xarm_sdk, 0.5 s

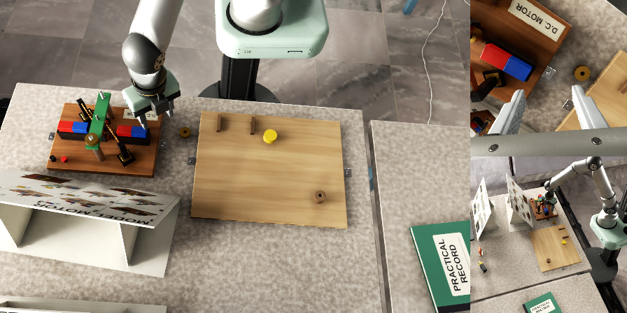R 415 -262 114, 0 -1 -100, -51 86 -1, 55. Base. Camera 911 -157 923, -43 8 -90, 5 100 6
arm.set_servo_cartesian([415.1, -262.1, 114.3, -179.7, -0.1, -149.4])
arm.set_gripper_position(425)
base.move(0.0, 0.0, 0.0)

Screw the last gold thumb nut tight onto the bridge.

arm.set_servo_cartesian([401.2, -226.9, 100.3, -179.7, -0.1, -97.4])
base.move(0.0, 0.2, 0.0)
